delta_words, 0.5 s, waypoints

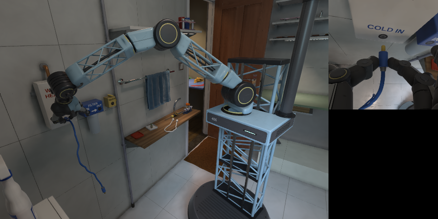R -515 331 793, -41 73 55, 64 -20 75, 12, tips 0 -19 175, 30 96 176, 0 17 177, -30 94 176. Base. Camera 1467, -2 36 93, 100 4 0

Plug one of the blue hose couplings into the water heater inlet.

R right 0 close 12t500517492i500500500m500471486 B500500500
